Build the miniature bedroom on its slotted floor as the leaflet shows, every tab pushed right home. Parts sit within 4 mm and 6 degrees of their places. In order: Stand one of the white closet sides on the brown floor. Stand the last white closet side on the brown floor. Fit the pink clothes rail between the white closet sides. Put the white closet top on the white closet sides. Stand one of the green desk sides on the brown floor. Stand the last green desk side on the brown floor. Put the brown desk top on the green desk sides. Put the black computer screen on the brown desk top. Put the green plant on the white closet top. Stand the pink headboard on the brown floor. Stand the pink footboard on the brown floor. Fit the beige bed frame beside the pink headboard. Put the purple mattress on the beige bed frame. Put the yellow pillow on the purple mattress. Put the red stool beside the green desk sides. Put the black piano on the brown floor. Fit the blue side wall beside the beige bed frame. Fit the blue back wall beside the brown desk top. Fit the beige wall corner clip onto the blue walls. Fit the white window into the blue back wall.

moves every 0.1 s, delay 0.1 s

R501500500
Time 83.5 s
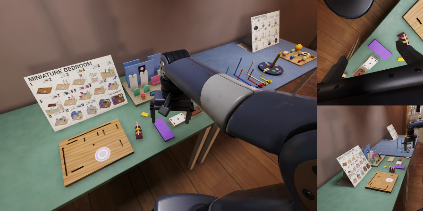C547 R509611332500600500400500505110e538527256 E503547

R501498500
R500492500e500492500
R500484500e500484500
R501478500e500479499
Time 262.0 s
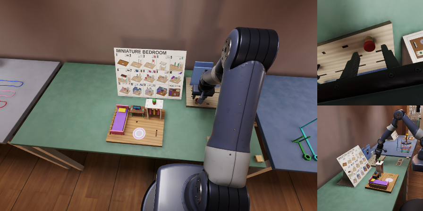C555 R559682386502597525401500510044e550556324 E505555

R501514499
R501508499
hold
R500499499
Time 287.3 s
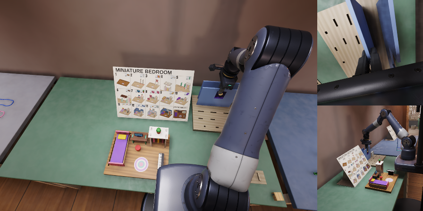C555 R582660381499600500510500599006e560550316 E505555

R500499499
R500494499
R500489499
R500484499
R500482499
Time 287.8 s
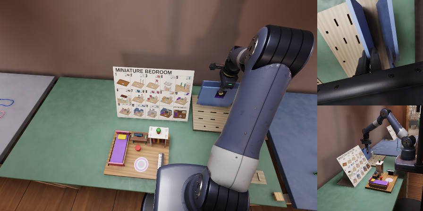C555 R582657381499600500510500599006e560549314 E505555

R500487499
hold
hold
hold
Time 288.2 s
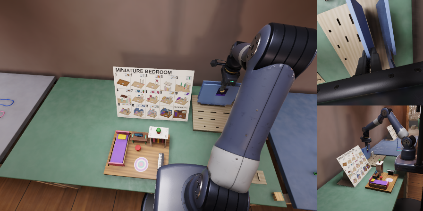C555 R582653381499600500510500599006e559547313 E505555

R498487495500497500500
R495474489500494500500
R487462480500491500500
R478456473499490500500
R472453469500490500500
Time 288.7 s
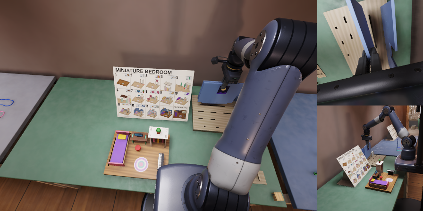C555 R578641375499600500500500600006e554538302 E505555

R468455468500490500500
R465457467499490500500
R462459467499489500500
R460462468500489501500
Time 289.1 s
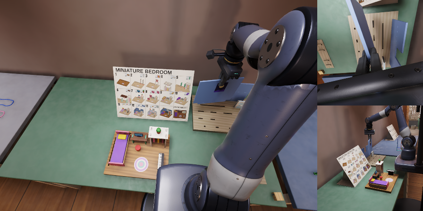C555 R562619360500600500482500598006e545528283 E505555

R458463469500489501500
R456466469499489500500
R454468470499488500500
R451471471499487501500
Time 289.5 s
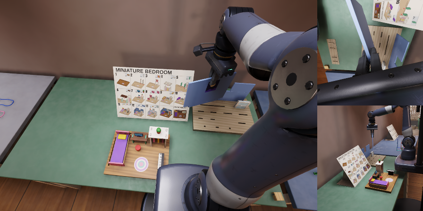C555 R543604347500600500466500594006e540524264 E505555

R450473471500487501500
R449475472500487501500
R447477473499486501500
R445481474499485501500
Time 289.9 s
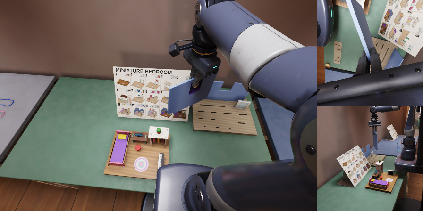C555 R523594336500600500450500586006e540524253 E505555

R444484475500485501500
R442487477500484501500
R441491477499484501500
R441496479499483501500
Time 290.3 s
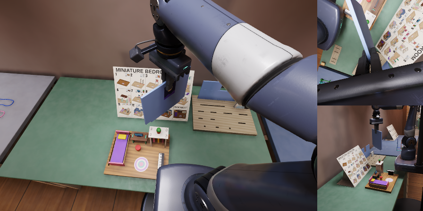C555 R498588325500600500431500572006e541524253 E505555

R440500480500482501500
R439506481500482501500
R439512483499482500500
R442519485499482500500
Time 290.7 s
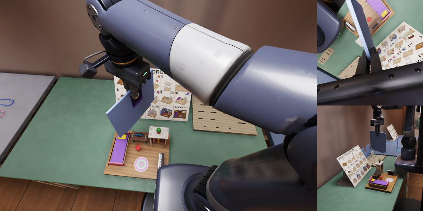C555 R472589317500600500414500551006e533524261 E505555

R445526487500482501500
R450535489500482501500
R456543492500484501500
R465551494499487501500
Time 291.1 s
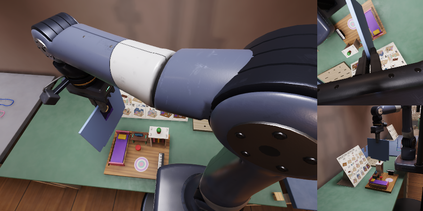C555 R449602311501600500404501527006e518527269 E505555

R475557496499489501500
R484561498500492501500
R491562499500495500500
R496559500500497500500
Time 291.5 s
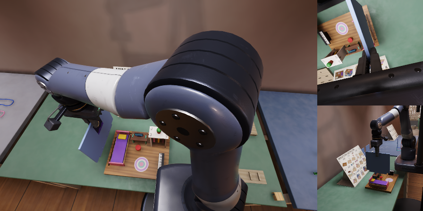C555 R439631310500600499401500512006e505532274 E505555

R499553500
R501540499
R501527499500499500500
R501516500
